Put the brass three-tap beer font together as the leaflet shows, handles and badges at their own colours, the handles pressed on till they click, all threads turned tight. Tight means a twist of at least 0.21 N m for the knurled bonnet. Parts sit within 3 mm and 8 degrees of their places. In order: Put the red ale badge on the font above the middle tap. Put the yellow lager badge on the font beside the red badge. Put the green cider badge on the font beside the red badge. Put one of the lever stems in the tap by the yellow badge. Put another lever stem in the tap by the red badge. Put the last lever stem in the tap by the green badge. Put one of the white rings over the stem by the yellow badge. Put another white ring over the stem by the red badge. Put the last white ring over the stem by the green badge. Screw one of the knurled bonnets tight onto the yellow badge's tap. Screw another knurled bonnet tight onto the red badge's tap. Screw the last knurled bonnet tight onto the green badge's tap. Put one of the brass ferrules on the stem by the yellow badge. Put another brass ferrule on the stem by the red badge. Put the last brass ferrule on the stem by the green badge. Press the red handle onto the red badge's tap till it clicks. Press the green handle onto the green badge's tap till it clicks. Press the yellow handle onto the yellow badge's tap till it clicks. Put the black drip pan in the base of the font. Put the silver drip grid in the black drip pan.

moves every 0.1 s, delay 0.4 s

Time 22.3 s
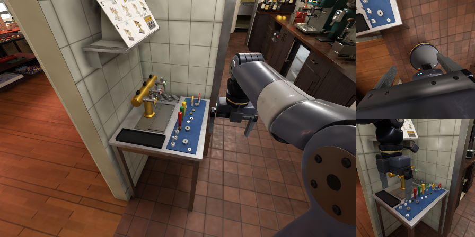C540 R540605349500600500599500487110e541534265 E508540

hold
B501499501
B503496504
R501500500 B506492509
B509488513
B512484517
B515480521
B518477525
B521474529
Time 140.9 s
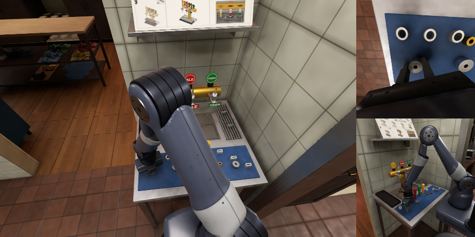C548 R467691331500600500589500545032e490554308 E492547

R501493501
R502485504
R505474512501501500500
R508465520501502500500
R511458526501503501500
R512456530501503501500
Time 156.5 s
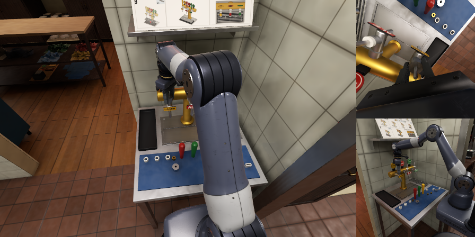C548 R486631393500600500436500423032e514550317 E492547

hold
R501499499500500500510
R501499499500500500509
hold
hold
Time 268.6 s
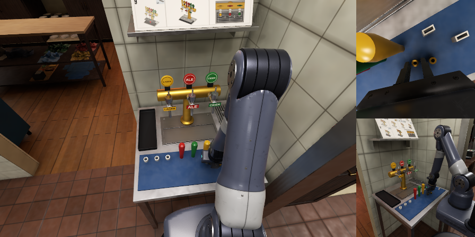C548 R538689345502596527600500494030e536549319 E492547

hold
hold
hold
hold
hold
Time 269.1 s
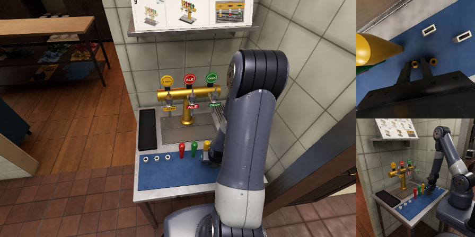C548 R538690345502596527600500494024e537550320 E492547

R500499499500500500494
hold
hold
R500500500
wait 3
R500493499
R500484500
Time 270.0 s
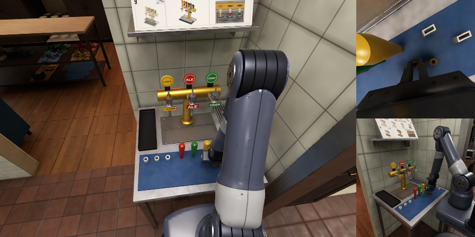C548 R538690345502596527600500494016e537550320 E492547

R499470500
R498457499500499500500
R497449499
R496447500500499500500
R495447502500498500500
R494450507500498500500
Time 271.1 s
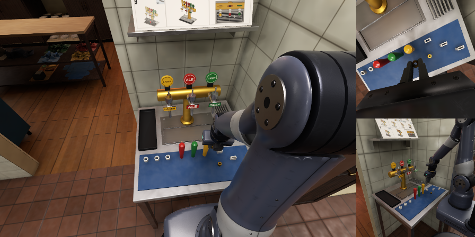C548 R534652347501596527600500497016e533531280 E492547

R483466541500496501500
R483466541500496500500
R484467539501496500500
R484467539501496500500
R485467538500496500500
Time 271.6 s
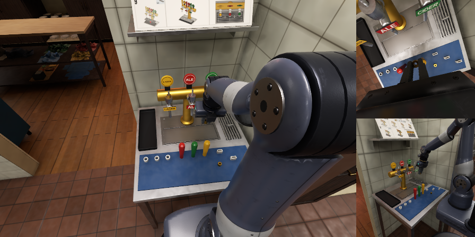C548 R526633367499596527600500505016e532531279 E492547

R485470538500496500500
R488476534
R492486524501498501500
R496493515
R499497507
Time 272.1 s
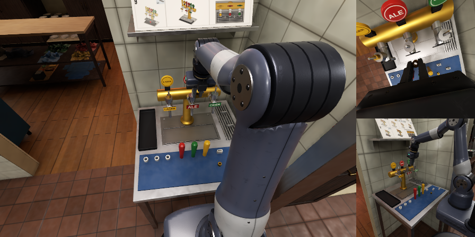C548 R516615388497596526599500512016e529534291 E492547

hold
R501499500
hold
hold
hold
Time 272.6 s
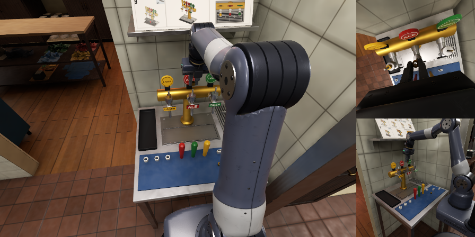C548 R513610398496596527599500515016e528538300 E492547

R500503499
R501506499
R501510499
R501512499
R501512499
R501509499
R500507499
R500505499
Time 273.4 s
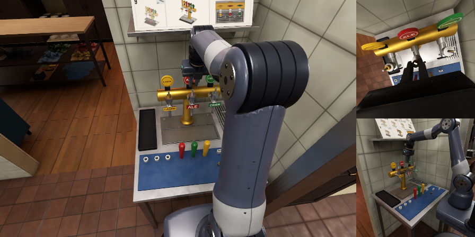C548 R513613398496596527599500515016e528538300 E492547

hold
R501500499
hold
hold
R500503500
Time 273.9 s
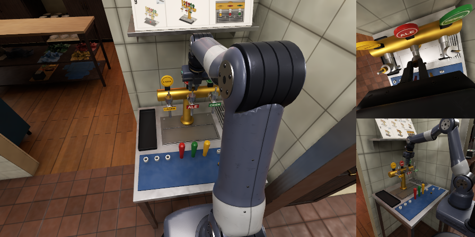C548 R513618398496596527599500515016e528538301 E492547

R500508500
R501513499
R501515499
R501512499
R500506499
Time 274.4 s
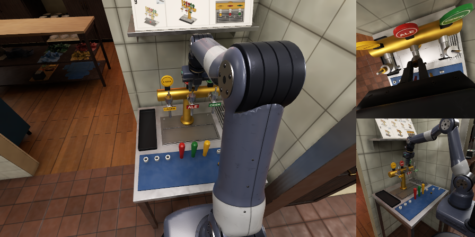C548 R513618398496596527599500515016e527539302 E492547

R500503499
hold
hold
R501500499500500500514
hold
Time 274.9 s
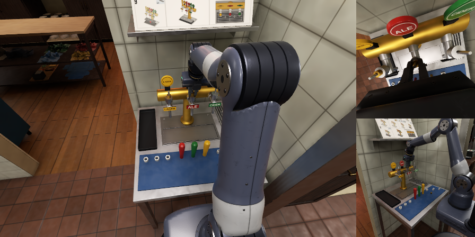C548 R513625398496596527599500515016e527539303 E492547

hold
hold
hold
hold
R501498493
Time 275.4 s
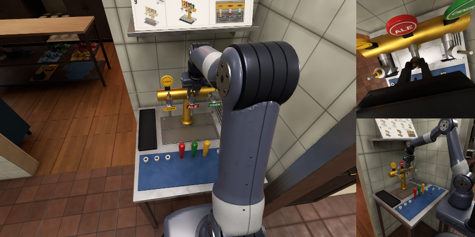C548 R513625398496596527599500515029e527539303 E492547

R503498484
R507501473500501500500
R512506466499503500500
R518515463498505500500
R523524462498506500500
R525529463498507500500
R525530463498508500500
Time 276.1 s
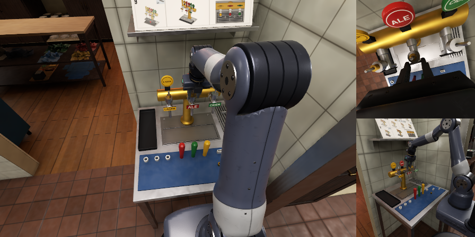C548 R515625391496596527599500514030e528537298 E492547

R526530462497508500500
R526530463497508500500
R526530464498508500500
R525530464498507500500
R524532465497507500500
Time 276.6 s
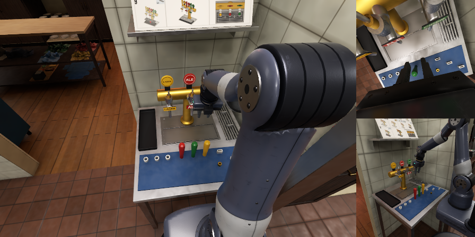C548 R526638372499597524600501502030e531533288 E492547

R522535468497507499500
R519541473498506499500
R515544479499504500500
R512545484499503500500
R509540488499503500500
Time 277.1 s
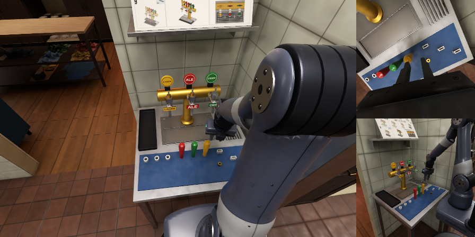C548 R540655353501598520599501488030e535533287 E492547

R505529493
R502516498
R501507500
hold
hold
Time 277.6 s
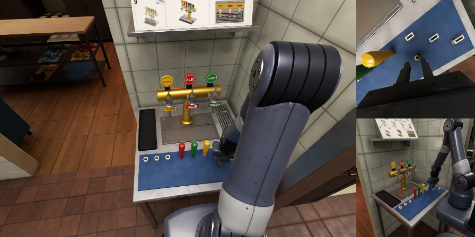C548 R548678342503598517598500480030e541540305 E492547

hold
hold
R500500499
R499500499
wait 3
R500504501
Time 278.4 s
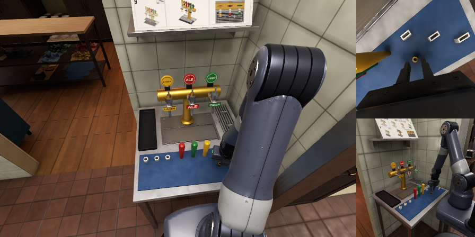C548 R549682341503598517598500480030e542543310 E492547

R500509501
R500514502
R500517502
R500513502
R500508501
hold
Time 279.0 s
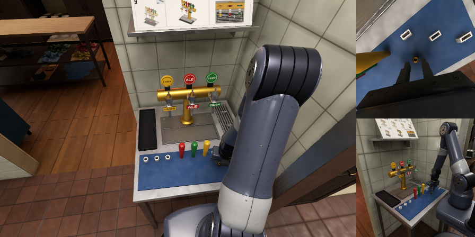C548 R548684342503599517598500480030e543544312 E492547

R500501499
R500500499500500500481
hold
hold
hold
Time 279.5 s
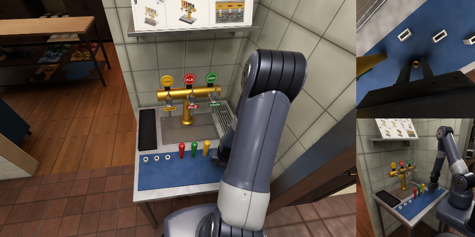C548 R548690343503598517598500480030e544549318 E492547

hold
hold
R500500500500500500493
hold
hold
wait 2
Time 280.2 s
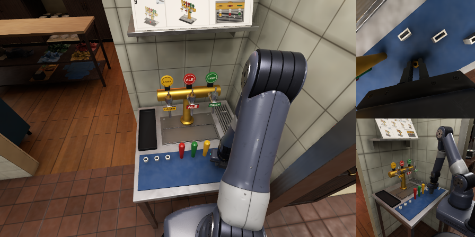C548 R548690343503599517598500480017e544549319 E492547

R500494501
R500487503
R499476509500499500500
R498465517500498500500
R497459523500497500500
R497457527500497500500
R497457529500496500500
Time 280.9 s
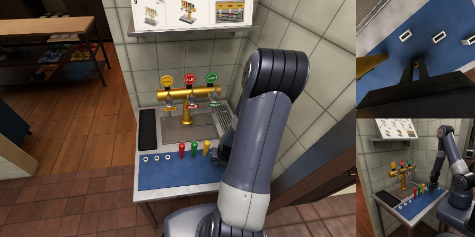C548 R548688343503599517598500480017e543547316 E492547

R497457528500496500500
R497456529500497500500
R497457528500497500500
R497457528500497500500
R497456529501497500500
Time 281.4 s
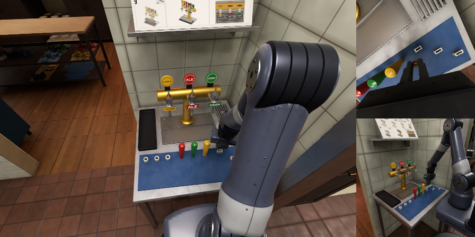C548 R546667356503599517599500485017e538538301 E492547

R497457529501496500500
R497458528500496500500
R496457528500497500500
R496458528500497500500
R497459530500496500500
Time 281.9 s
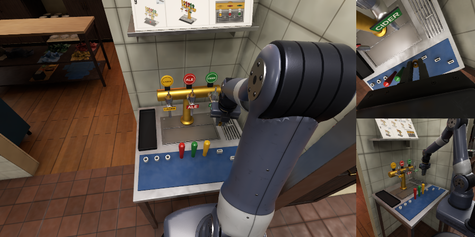C548 R544643371502598517600500491017e536535294 E492547

R497462532500496500500
R496470533500497500500
R496479532501497500500
R498489524
R499495514
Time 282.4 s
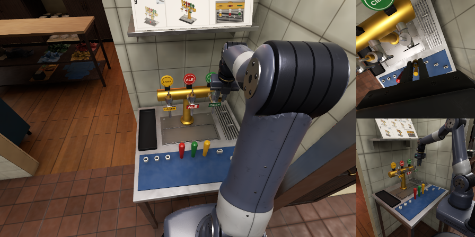C548 R542620387501599517600500498017e535536297 E492547

R500499506
hold
R500499500
R500499499
hold
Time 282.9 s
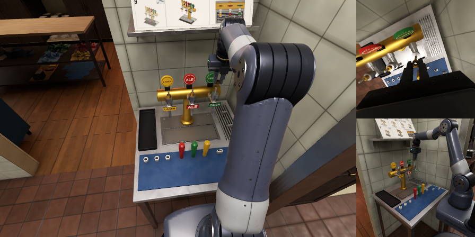C548 R540610401500598518600500502017e535541307 E492547

hold
hold
hold
hold
R501499498
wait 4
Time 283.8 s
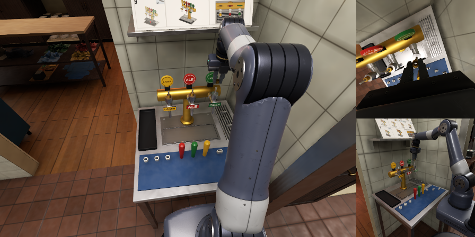C548 R540610402500598518600500502017e535542308 E492547

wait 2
R500502499
R500506499
R501510499
R501512499499500501500
R500512499
R500510499500500500500
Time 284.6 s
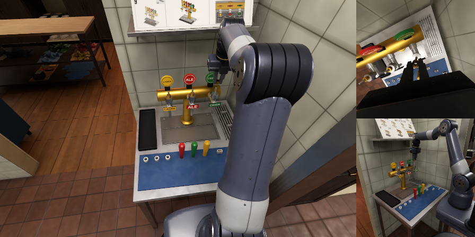C548 R540611402500598518600500502017e535541308 E492547

R500507498
R501504498
R501501499
hold
hold
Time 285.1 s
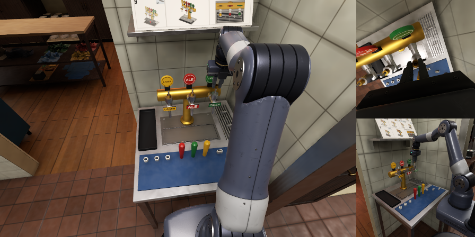C548 R540617401500599517600500502017e536542309 E492547

R500504499
R500508499
R500513499
R500515499
R501513500
R501507499
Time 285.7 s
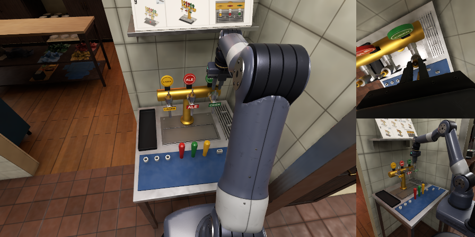C548 R540619401500599517600500502017e536542309 E492547

hold
hold
R500500499500500500513
hold
hold
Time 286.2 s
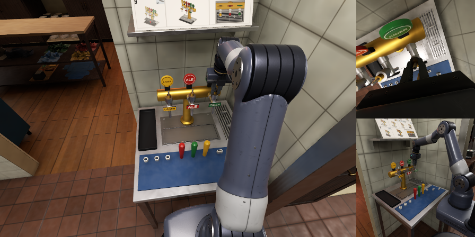C548 R540625401500599517600500502017e536543311 E492547

hold
hold
hold
R501499493
R500498485500500500514
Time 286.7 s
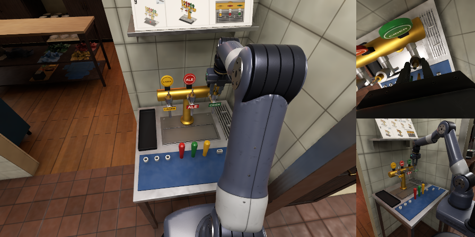C548 R540625401500599517600500502030e536543311 E492547

R497499475
R492503468501499500500
R483511465502497500500
R476517466502497500500
R471522466502497500500
R470523467502496501500
R469524466503496501500
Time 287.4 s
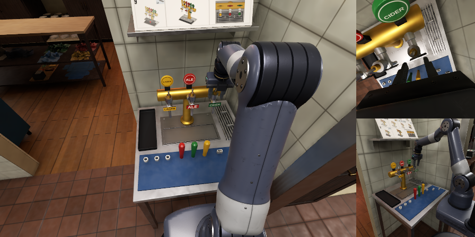C548 R539626392500598518600500503044e535539302 E492547

R470523467503496501500
R470523467502496501500
R470524468502496501500
R470524468503496500500
R471523468503497500500
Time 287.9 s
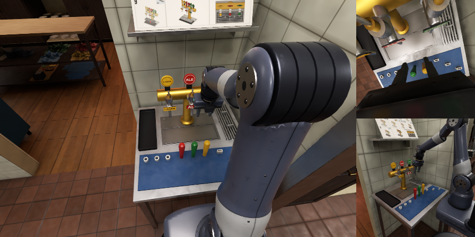C548 R524638374498597522600500509044e531534290 E492547

R475523473502497501500
R479523479501497501500
R488517489
R495511496
R500506499
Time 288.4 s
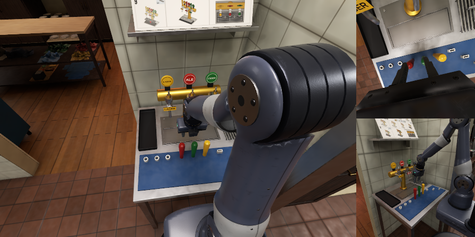C548 R507652355496596528599500517044e526533285 E492547

R501502500
hold
hold
hold
R501503501
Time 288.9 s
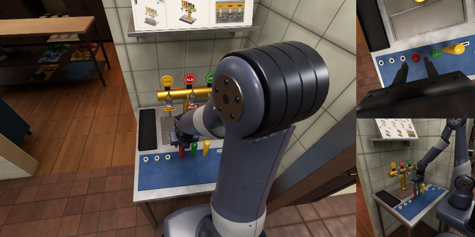C548 R502659350495596528598500519044e523534288 E492547

R501508503
R501515505
R500520506
R500521507
R500519506
R500514504
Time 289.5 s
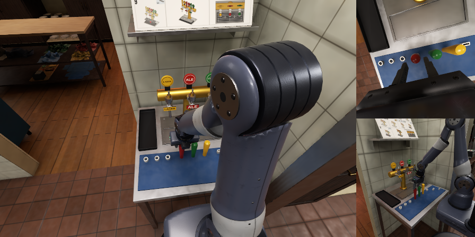C548 R502661351495596528598500519044e523535290 E492547

R500508502
hold
hold
R500500499501500500477
hold
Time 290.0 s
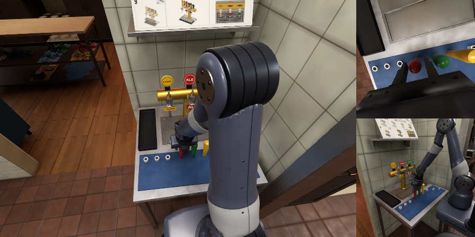C548 R502671354495596528598500519044e519539301 E492547

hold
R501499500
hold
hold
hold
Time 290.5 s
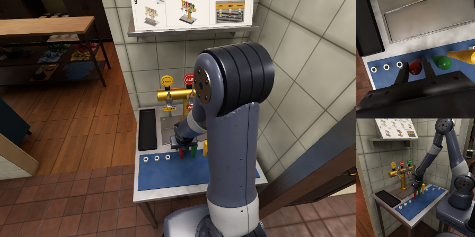C548 R502672354495596529598500519031e518540302 E492547

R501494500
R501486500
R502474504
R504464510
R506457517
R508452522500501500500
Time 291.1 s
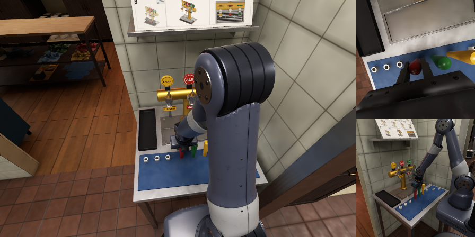C548 R502671354495596529598500519029e519540302 E492547

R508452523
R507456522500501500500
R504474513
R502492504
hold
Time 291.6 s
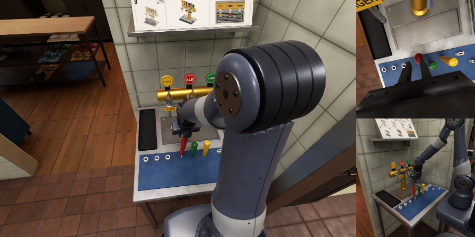C548 R504649363495596529598500518021e526533287 E492547

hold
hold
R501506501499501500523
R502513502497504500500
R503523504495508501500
